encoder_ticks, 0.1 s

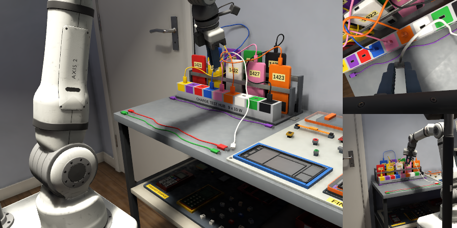R joints 0 9 96 7 56 23, 601 23 956, 33 10 -94, -39 -89 -23, 15. Torso joints 266. Base. Camera -181 -621 1152, 63 70 -34, 72 -69 -7
2047,2150,3140,2126,2682,2309,15,266,0,0,2048

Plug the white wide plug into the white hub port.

2072,2159,3167,2096,2593,2209,0,266,0,0,2048
